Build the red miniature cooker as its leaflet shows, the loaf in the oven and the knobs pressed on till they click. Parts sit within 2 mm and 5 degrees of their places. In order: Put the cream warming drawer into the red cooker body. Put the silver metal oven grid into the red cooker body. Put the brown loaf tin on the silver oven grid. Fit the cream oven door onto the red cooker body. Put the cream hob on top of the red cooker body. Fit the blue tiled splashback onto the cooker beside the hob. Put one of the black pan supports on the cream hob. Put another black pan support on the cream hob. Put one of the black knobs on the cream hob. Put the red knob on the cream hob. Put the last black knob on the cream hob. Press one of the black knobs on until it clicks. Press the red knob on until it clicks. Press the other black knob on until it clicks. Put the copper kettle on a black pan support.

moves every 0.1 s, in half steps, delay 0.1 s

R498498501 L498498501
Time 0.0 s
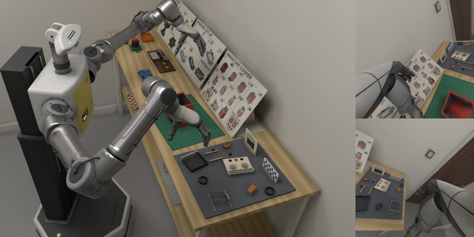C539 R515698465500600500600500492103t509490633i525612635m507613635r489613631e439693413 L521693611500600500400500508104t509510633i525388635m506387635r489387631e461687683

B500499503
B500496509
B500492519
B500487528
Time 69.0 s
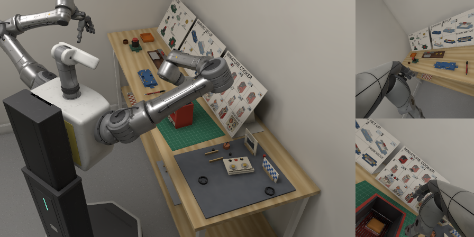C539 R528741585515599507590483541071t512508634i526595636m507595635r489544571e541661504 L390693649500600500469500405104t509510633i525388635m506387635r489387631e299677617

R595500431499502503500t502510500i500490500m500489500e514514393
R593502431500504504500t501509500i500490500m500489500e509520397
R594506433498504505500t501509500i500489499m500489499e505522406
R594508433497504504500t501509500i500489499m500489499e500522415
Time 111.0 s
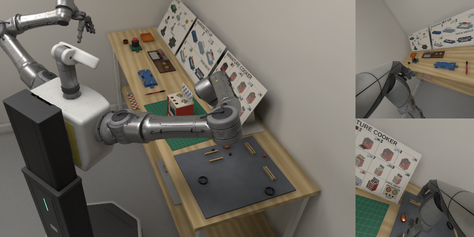C539 R561743544499599512598499518029t514519625i517581626m507547579r489543571e541673448 L390693649500600500469500405104t509510633i525388635m506387635r489387631e299677617

R560532405509514500500t500500499i500501500m500500501r500501500
R560532405509514500500t500502499i500498499m500500499r500500499
R562534404507514501500t500499498i500501499m500500501r500500501
R560536405507514501500t500500499
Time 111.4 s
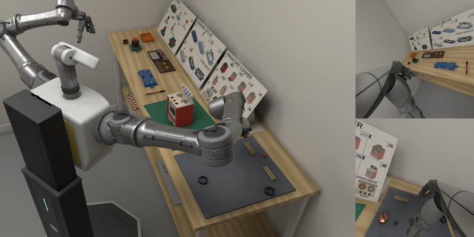C539 R575750523499598519600500507029t514519624i516582624m507547580r489544571e532677430 L390693649500600500469500405104t509510633i525388635m506387635r489387631e299677617

R559538408509514500500t500499498e468512458
R559540408508512498500t500500499e471510463
R557542409508512498500e479508475
R557544409506512499500e486504485
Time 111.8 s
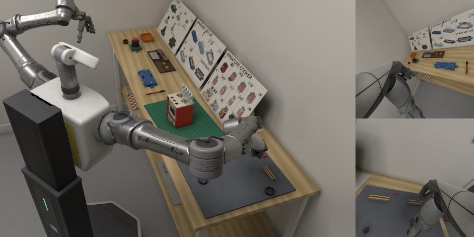C539 R589759503500597524600500498029t514519622i517582624m507547580r489543571e525679420 L390693649500600500469500405104t509510633i525388635m506387635r489387631e299677617

R557544413506510499500e495502494
R550544421504508498500e503504501
R543540434504506498500
R531532451
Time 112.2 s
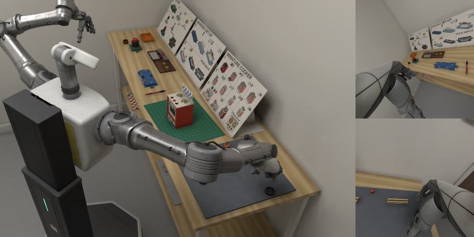C539 R602769485502596528600501490029t515519622i517582624m507547580r489543571e523680417 L390693649500600500469500405104t509510633i525388635m506387635r489387631e299677617

R518520469502502499500
R509510482
hold
hold
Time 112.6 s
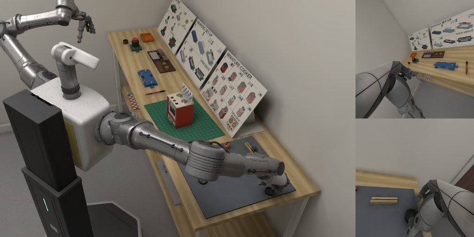C539 R607775477503595530599501489029t515519622i517582624m507547580r489543571e524680419 L390693649500600500469500405104t509510633i525388635m506387635r489387631e299677617

hold
hold
hold
R497496504
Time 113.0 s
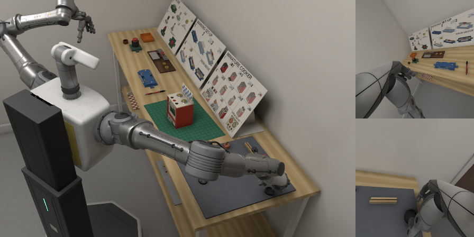C539 R607775477503595530599501489029t515519622i517582624m507547580r489543571e524680419 L390693649500600500469500405104t509510633i525388635m506387635r489387631e299677617

R496496504
hold
hold
R497512499
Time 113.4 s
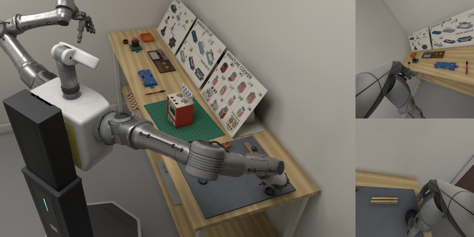C539 R607775478503595530599501489029t515519622i517582624m507547580r489543571e524680419 L390693649500600500469500405104t509510633i525388635m506387635r489387631e299677617

R496524497499502498500
R497528499
R497526499
R497522499
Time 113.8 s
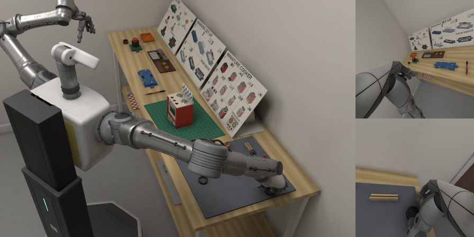C539 R607780478504596529599500488029t515519622i517582624m507547580r489543571e527680421 L390693649500600500469500405104t509510633i525388635m506387635r489387631e299677617

R497518499
R499516498
R499514498
hold
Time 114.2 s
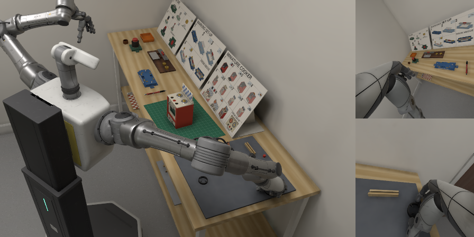C539 R607785477504596529599500488029t515519622i517582623m507547580r489543571e529680424 L390693649500600500469500405104t509510633i525388635m506387635r489387631e299677617

Ri500501500
Rt500503500i500496500
Rt501506500i501493500
Rt502510501i501489501
Rt500501500i500499500
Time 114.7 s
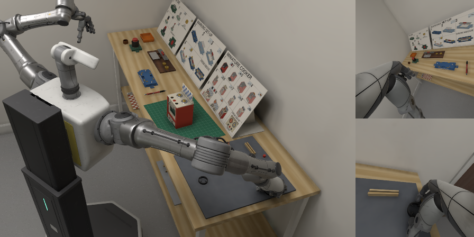C539 R607785477504596529599500488026t515521622i517580623m507547580r489543571e529680424 L390693649500600500469500405104t509510633i525388635m506387635r489387631e299677617

Rt500502500i500498499m500500498r500500498
Rt500503499i500497498m500500496r500500497
Rt500504500i500495499r500500497
Rm500500497r500500497
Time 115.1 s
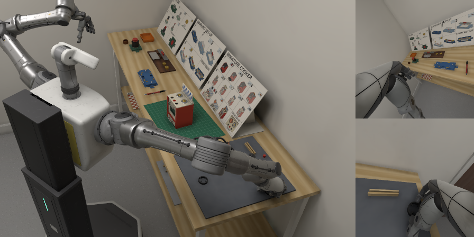C539 R607785477504596529599500488023t515523621i517578623m507547578r489544570e530680424 L390693649500600500469500405104t509510633i525388635m506387635r489387631e299677617

R497494499t500504500m500500497r500500497
R497482499
R500470500m500500497r500500497
R497464499t500503500i500498500m500500497r500501498
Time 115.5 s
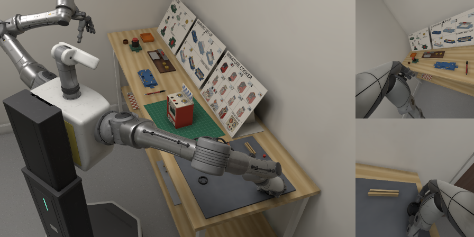C539 R607784477504596529599500488023t515523622i517577623m507547574r489544566e529680423 L390693649500600500469500405104t509510633i525388635m506387635r489387631e299677617

R496472500t500503500m500500498
R497486499m500500501
Rr500500501
hold
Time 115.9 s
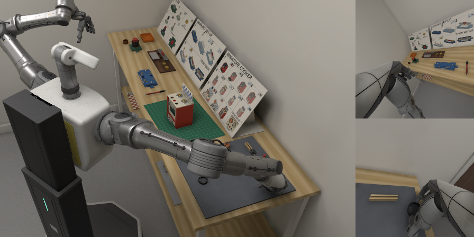C539 R607778477504596529599500488023t515523622i517578624m507547572r489544564e526680421 L390693649500600500469500405104t509510633i525388635m506387635r489387631e299677617

R498498501
R488492504
R470484511500504500500
R447472524500508500500
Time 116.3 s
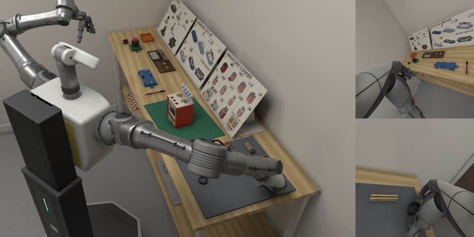C539 R606778478504596529599500488023t515523622i517578624m507547573r489544565e526679420 L390693649500600500469500405104t509510633i525388635m506387635r489387631e299677617

R427462536500512500500
R415456549500518500500
R410454558500522500500t500504499i501496499e490508489
R409454565498526501500t500504499i501495499m500500499
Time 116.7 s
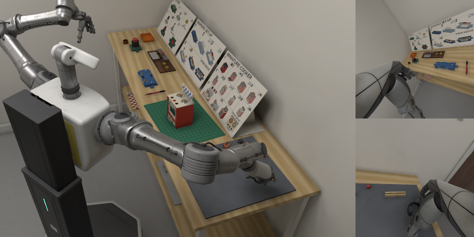C539 R592771485507595529598500478023t515523622i517578624m507547573r489544565e520679415 L390693649500600500469500405104t509510633i525388635m506387635r489387631e299677617

R411456569499530503500t500505499r500501499
R413460572499532503500t500505499i501494498m500500498r500501498
R415460576499532503500t500505499m500501498
R417462579499534503500t500505499m500501498r500501498
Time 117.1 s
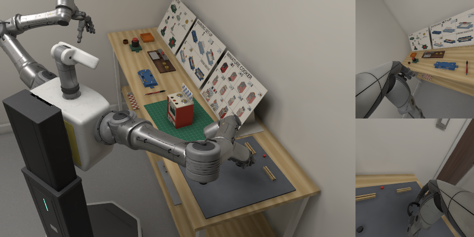C539 R573761499513595527590500457022t515523622i517577624m507547572r489545564e525679419 L390693649500600500469500405104t509510633i525388635m506387635r489387631e299677617

R419464580498536501500t500506499i500495499
R421466584498536501500
R425466587498536501500e566476659
R426468588499538503500e550476672
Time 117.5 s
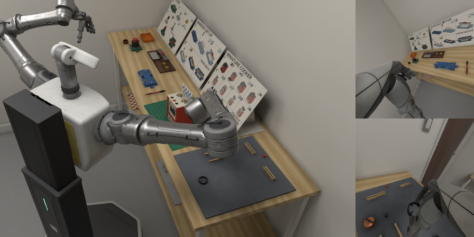C539 R556753516520595523576500435023t515523622i517577623m507548570r489546562e540675444 L390693649500600500469500405104t509510633i525388635m506387635r489387631e299677617

R426468590499538503500e533476669
R428472594499538503500e510464674
R432476596499536503500e483444672
R434478597498534501500t500505499m500500499e460432663
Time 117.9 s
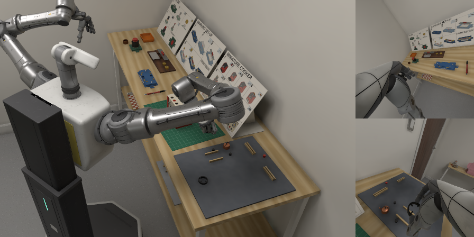C539 R540747536525595517554501416023t515524622i517577623m507548570r489546562e547669480 L390693649500600500469500405104t509510633i525388635m506387635r489387631e299677617

R437478598498534501500e452450647
R442482603501534502500e452476633
R447490604501532502500e446484625
R453496608501528502500e446498616
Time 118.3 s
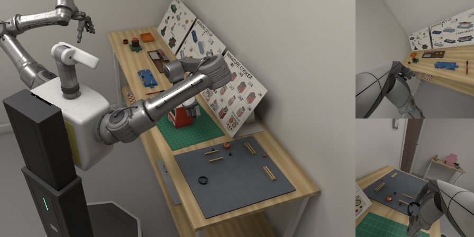C539 R527743557529595508530499405023t515524622i517577623m507548570r489546562e537658512 L390693649500600500469500405104t509510633i525388635m506387635r489387631e299677617

R459502610503524501500e452520606
R468510603503520501500e458532595
R481518588503514501500t500505499
R490520565503510501500t500505499
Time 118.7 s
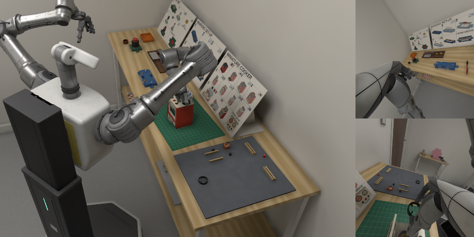C539 R518743580530595502511499401023t515524622i517577623m507548569r489546562e526661536 L390693650500600500469500405104t509510633i525388635m506387635r489387631e299677617

R495516545t500505499
R499510525503502501500t500505499
Rt500505499
Rt500504499i501495499
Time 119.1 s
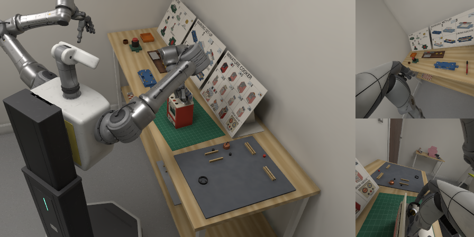C539 R516747591530596501506499400023t515524622i517577623m507548569r489546562e521667545 L390693649500600500469500405104t509510633i525388635m506387635r489387631e299677617

Rt499503499i500497499m500499501r500499501
R501498497503500501500t499503499m500499502r500499502
Rt499503499m500499503
Rt499504499
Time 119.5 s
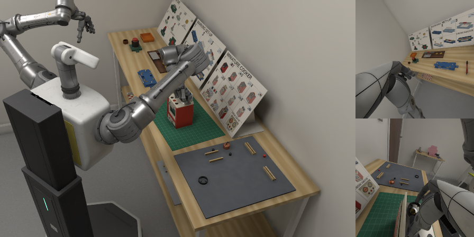C539 R516747592529596502506500400023t515523622i517577623m507548570r489545563e522667545 L390693649500600500469500405104t509510633i525388635m506387635r489387631e299677617

Rt499504500m500500502r500500501
Rt499504500
R502500495t499503500
Rt499503499
